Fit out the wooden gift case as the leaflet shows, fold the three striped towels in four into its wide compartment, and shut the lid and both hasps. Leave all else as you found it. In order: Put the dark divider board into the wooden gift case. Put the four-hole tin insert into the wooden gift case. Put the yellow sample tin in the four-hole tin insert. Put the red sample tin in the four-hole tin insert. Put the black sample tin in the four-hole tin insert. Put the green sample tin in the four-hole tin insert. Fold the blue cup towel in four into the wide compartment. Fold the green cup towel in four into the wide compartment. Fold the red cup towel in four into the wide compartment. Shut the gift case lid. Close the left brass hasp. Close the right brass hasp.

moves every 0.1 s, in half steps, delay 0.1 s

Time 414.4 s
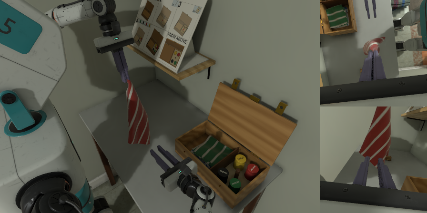C539 R486667387441511580581500559023e504636265 L462609425515597479419500441002e382565458

hold
hold
hold
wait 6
L500500500500496500500
L500500500498492500500
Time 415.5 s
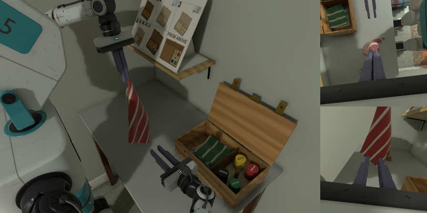C539 R486667387441511580581500559023e504636265 L462609425515597479419500441002e382565458

L500498500496486502500
L500498500492478505500
L502500498490472507500
L502500498490468507500
L502498500490468507500
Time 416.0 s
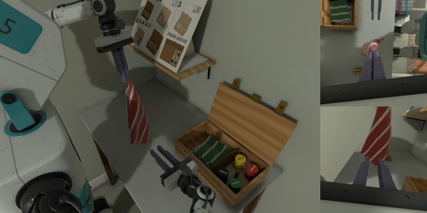C539 R486667387441511580581500559023e504636265 L462609425516596476433493426002e381565459

L500498500490468507500
L500500500490466507500e490494497
L502500498490466507500
L502498498490466507500
L502498500490468507500
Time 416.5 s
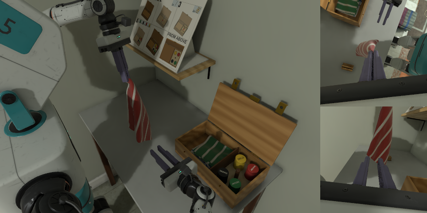C539 R486667387441511580581500559023e504636265 L462609424518595473460482410002e379564458

L502500500490468507500
L502500500490466507500e490492497
L502500500488466507500
L500498500488468507500
L502498500491468509500
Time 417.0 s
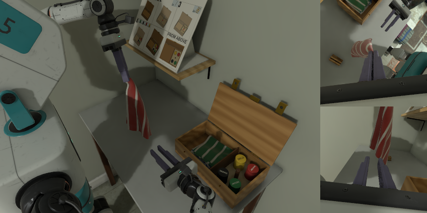C539 R486666387441511580581500559023e504636265 L463609424521593470492471405002e377563458

L502500498491468509500e500508506
L502500498489468509500
L500500500487468509500
L500500500487470511500
L502500498489470511500
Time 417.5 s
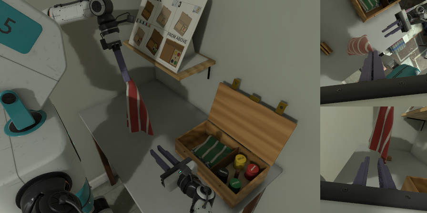C539 R486667387441511580581500559023e504636265 L463609424523591467523462411002e375564459

L502500498489468511500e498508506
L502500500489468509500
L502500500489468509500
L502498498489470511500
L500500500489470511500e496506504
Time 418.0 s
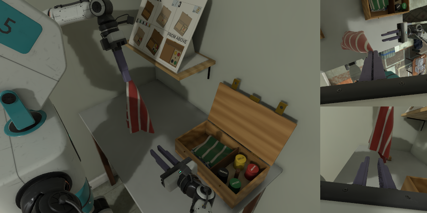C539 R486667387441511580581500559023e504636265 L463608424525590464552456427002e374565460

L502500500487468509500
L502500500487468509500e494508506
L502498498489468511500
L502500498489470511500e496508506
L500500498487470511500
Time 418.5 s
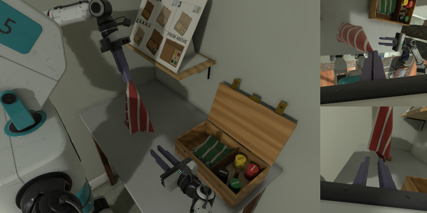C539 R486666387441511580581500559023e504636265 L464608424527588461575455451002e373566461

L500500500485470513500
L500498500487470513500
L502498498487470513500
L500500498487470513500e499510508
L500500500487472513500
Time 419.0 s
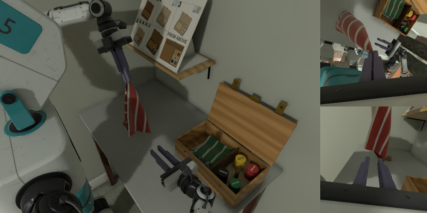C539 R486666387441511580581500559023e504636265 L464608423529586458590461481002e372567461

L500500500485472513500e498510506
L502498498485470513500
R500500500 L502498498487470513500e496510506
L500500498487470513500
L500500500487470513500
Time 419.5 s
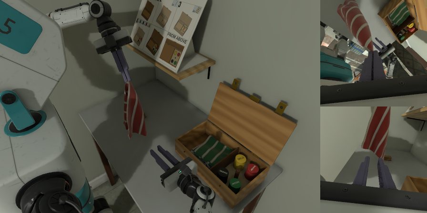C539 R486667387441511580581500559023e504636265 L464608423530584455595472512002e372570463

L502498500485472513500
L502498498485472511500
L502500500489474511500e494510506
L500500500491478511500e499516510
L500500500492484507500
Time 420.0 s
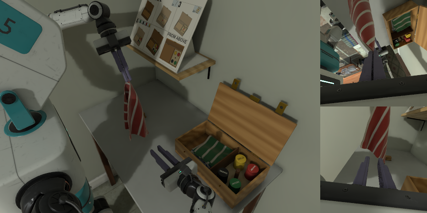C539 R486667387441511580581500559023e504636265 L465608423533581453591486540002e370571464

L500500500494490504500
hold
hold
hold
hold
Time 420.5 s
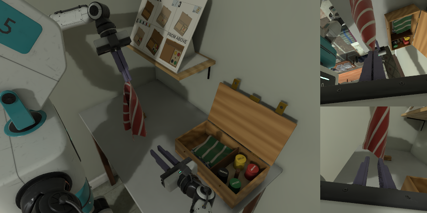C539 R486667387441511580581500559023e504636265 L465608423534581452588490546002e369572465

hold
hold
hold
hold
hold
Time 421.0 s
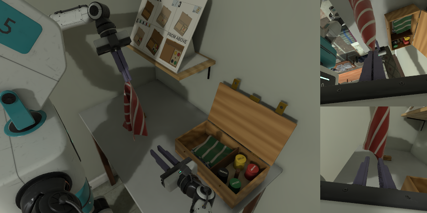C539 R486667387441511580581500559023e504636265 L465608423534581452588490546002e369572465

hold
hold
hold
hold
hold
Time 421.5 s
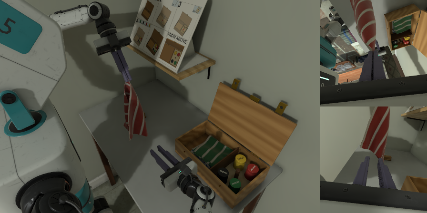C539 R486667387441511580581500559023e504636265 L465608423534581452588490546002e369572465

hold
hold
hold
hold
hold
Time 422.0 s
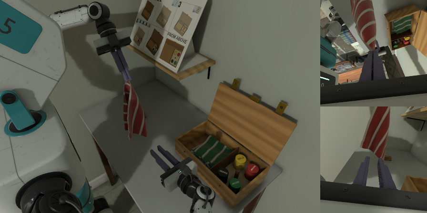C539 R486667387441511580581500559023e504636265 L465608423534581452588490546002e369572465

hold
hold
hold
hold
hold
hold
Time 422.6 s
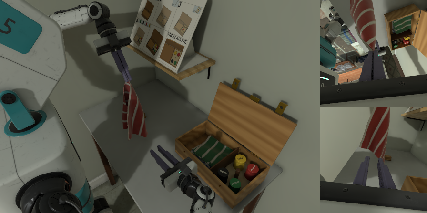C539 R486667387441511580581500559023e504636265 L465608423534581452588490546002e369572465

hold
hold
hold
hold
hold
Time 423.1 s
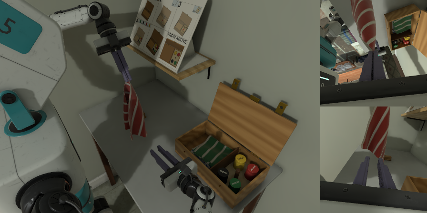C539 R486667387441511580581500559023e504636265 L465608423534581452588490546002e369572465

hold
hold
hold
hold
hold
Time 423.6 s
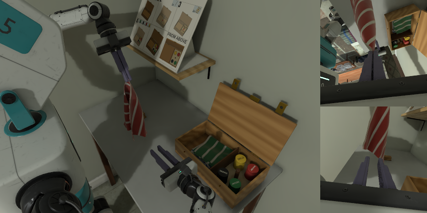C539 R486667387441511580581500559023e504636265 L465608423534581452588490546002e369572465

hold
hold
hold
hold
hold
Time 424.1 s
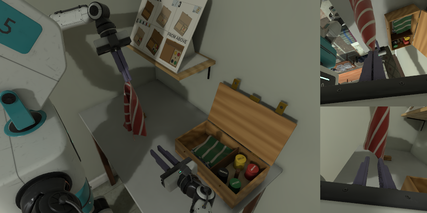C539 R486667387441511580581500559023e504636265 L465608423534581452588490546002e369572465

hold
hold
hold
hold
hold
